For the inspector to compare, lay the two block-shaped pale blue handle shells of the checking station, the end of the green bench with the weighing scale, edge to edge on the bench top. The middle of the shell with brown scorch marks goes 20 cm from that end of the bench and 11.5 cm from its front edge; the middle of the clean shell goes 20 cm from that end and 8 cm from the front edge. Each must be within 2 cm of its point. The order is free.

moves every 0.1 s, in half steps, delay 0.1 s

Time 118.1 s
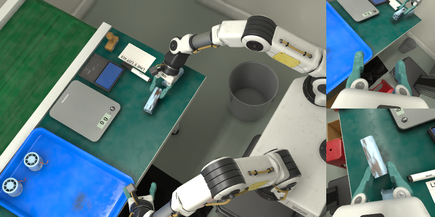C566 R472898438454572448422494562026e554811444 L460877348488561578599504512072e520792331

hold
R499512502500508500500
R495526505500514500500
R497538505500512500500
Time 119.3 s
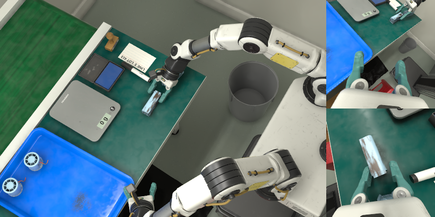C566 R471906439450572452427495568043e552816446 L460877348488561578599504512072e520792331

hold
hold
hold
R507484504
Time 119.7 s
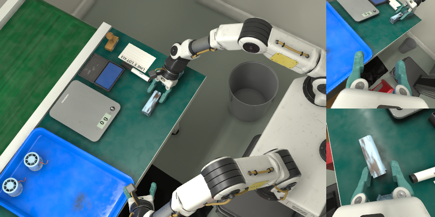C566 R471906439450572452427495569043e552816446 L460877348488561578599504512072e520792331

R513462511500498500511
R521440525
R535434538
R549458557498496499500e534468532
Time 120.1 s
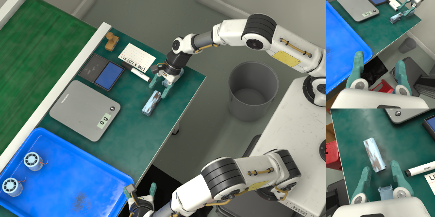C566 R474899442450572452427495568048e555811446 L460877348488561578599504512072e521792330

R559488567495494495500e534490557
R560508569495494495500e534504565
R554510562497496497500e533508560
R545508550497496497500e528510550
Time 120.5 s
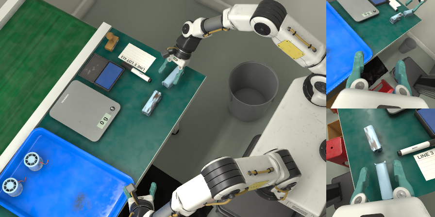C566 R484896455453572449425498566054e562807455 L460877348488561578599504512072e520792331

R535506538e523510539
R521504523
hold
R502498501
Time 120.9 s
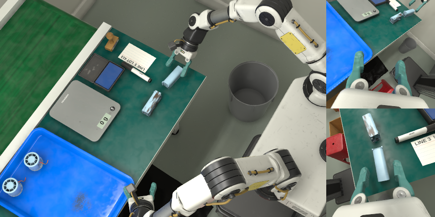C566 R490898461455572448424500565054e566808462 L460877348488561578599504512072e520792330

hold
hold
R496520493
R488542487498500501500
R487548483
